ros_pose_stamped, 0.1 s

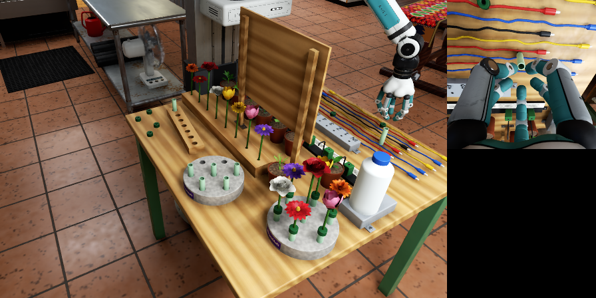R 680 305 935, 7 3 -100, 65 -76 2, 30, tips 0 -23 147, 22 -7 146, 14 19 147, -14 19 146, -22 -7 146. Base. Camera 1276 -750 1578, -68 40 -61, 50 87 1
pose: {position: {x: 0.6802, y: 0.3050, z: 0.9347}, orientation: {x: -0.938, y: -0.344, z: -0.037, w: 0.002}}
gripper: {position: 0.0301}
thumb: {thumb_x: 0.0000, thumb_y: -0.0230, thumb_z: 0.1468}
index: {index_x: 0.0221, index_y: -0.0072, index_z: 0.1465}
middle: {middle_x: 0.0137, middle_y: 0.0188, middle_z: 0.1467}
ring: {ring_x: -0.0135, ring_y: 0.0186, ring_z: 0.1464}
little: {little_x: -0.0223, little_y: -0.0073, little_z: 0.1464}
base: {forward: 0.0000, left: 0.0000, turn_left: 0.000}

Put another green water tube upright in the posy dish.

pose: {position: {x: 0.6833, y: 0.3050, z: 0.9269}, orientation: {x: -0.930, y: -0.368, z: -0.005, w: 0.000}}
gripper: {position: 0.0307}
thumb: {thumb_x: 0.0000, thumb_y: -0.0232, thumb_z: 0.1469}
index: {index_x: 0.0223, index_y: -0.0068, index_z: 0.1465}
middle: {middle_x: 0.0139, middle_y: 0.0192, middle_z: 0.1467}
ring: {ring_x: -0.0138, ring_y: 0.0188, ring_z: 0.1466}
little: {little_x: -0.0224, little_y: -0.0077, little_z: 0.1467}
base: {forward: -0.0002, left: -0.0001, turn_left: 0.000}
